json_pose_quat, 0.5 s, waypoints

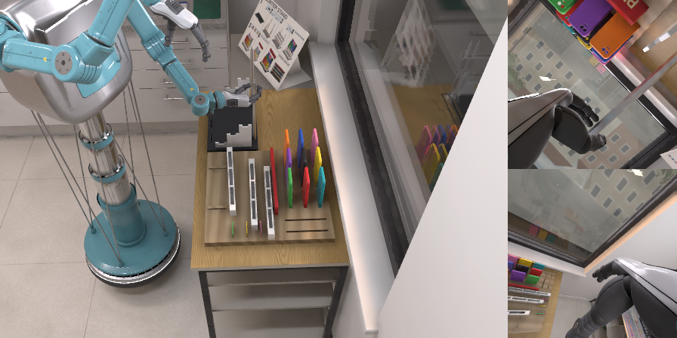R 539 -73 751, 0 0 -100, 100 0 0, 96, tips 15 -12 123, 21 106 124, 4 106 125. L 499 366 295, 8 100 0, -100 8 0, 26, tips 15 -26 124, 21 -67 126, 4 -67 125. Base. Camera 1171 -928 1466, -31 59 -75, 89 46 0
{"right": {"position": [0.539, -0.073, 0.751], "rotation": [0.000, -0.707, -0.707, -0.001], "gripper": 0.096, "thumb": [0.015, -0.012, 0.123], "index": [0.021, 0.106, 0.124], "middle": [0.004, 0.106, 0.125]}, "left": {"position": [0.499, 0.366, 0.295], "rotation": [0.522, -0.478, 0.519, 0.478], "gripper": 0.026, "thumb": [0.015, -0.026, 0.124], "index": [0.021, -0.067, 0.126], "middle": [0.004, -0.067, 0.125]}, "base": [0.000, 0.000, 0.000]}

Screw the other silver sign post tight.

{"left": {"position": [0.499, 0.367, 0.296], "rotation": [0.522, -0.478, 0.520, 0.478], "gripper": 0.015, "thumb": [0.015, -0.032, 0.124], "index": [0.021, -0.061, 0.126], "middle": [0.004, -0.063, 0.125]}}
